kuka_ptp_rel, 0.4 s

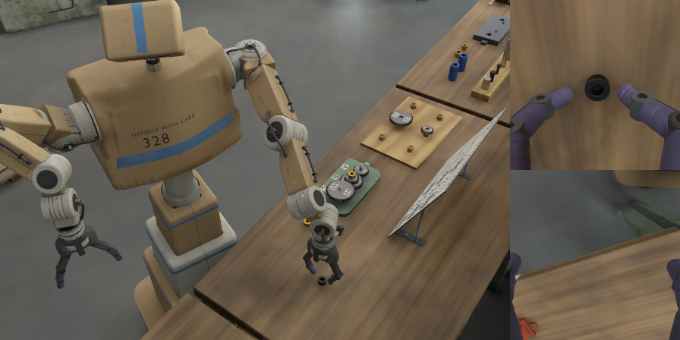R joints -26 142 21 126 -49 25 69, 316 -356 236, 0 0 -100, 0 100 0, 126, tips 0 -74 146, 0 74 147. L joints 82 -8 -138 21 -60 39 -26, 517 197 30, -1 0 -100, 93 36 -1, 39, tips 0 28 146, 0 -28 147. Torso joints 552. Base. Camera 1239 -347 1308, -65 33 -69, 50 86 -6

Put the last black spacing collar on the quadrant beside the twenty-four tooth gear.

L: PTP_REL {A1 -1.93, A2 -0.91, A3 -6.51, A4 -0.97, A5 6.14, A6 4.12, A7 5.41}
L: GRIP(27.1)
L: SET_thumb({thumb_x 0.0, thumb_y -6.8, thumb_z -1.3})
L: SET_index({index_x 0.0, index_y 7.6, index_z -1.0})
